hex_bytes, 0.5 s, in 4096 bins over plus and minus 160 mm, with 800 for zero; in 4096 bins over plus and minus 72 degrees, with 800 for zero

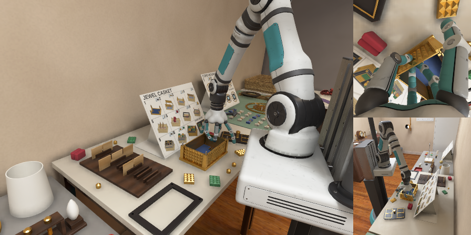R 202 458 968, 3 100 -1, -62 1 -79, 8, tips 0 -12 147, 89 -29 145, 7 10 147, -7 10 146, -89 -29 145. Base. Camera 518, 2 35 94, 100 -5 0

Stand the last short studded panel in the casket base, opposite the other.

800800800800800800E018007B08058A97CA7A682784B8047CC83D80475B7CB793800800800
